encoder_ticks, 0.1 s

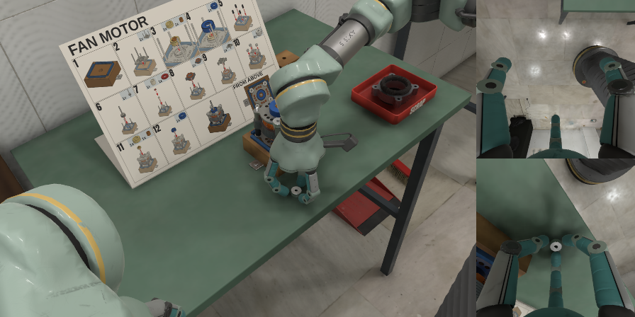R joints 91 34 -105 98 -118 90 137, 509 -166 18, 0 0 -100, 16 99 0, 26, tips 0 -21 146, 19 10 147, -18 11 146. L joints 115 43 -104 85 -111 116 -89, 539 290 231, 0 0 -100, 0 -100 0, 142, tips 0 82 147, 71 -41 147, -71 -41 147. Torso joints 341. Base. Camera 377 362 676, 29 -63 -72, -93 -35 -7
3088,2435,855,3165,710,3074,3604,26,0,-21,146,19,10,147,-18,11,146,3354,2539,862,3010,780,3370,1036,142,0,82,147,71,-41,147,-71,-41,147,341,0,0,2048

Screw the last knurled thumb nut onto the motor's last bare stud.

3087,2434,853,3168,704,3073,3610,25,0,-20,146,17,9,147,-17,10,146,3354,2539,862,3010,780,3370,1036,142,0,82,147,71,-41,147,-71,-41,147,341,0,0,2048
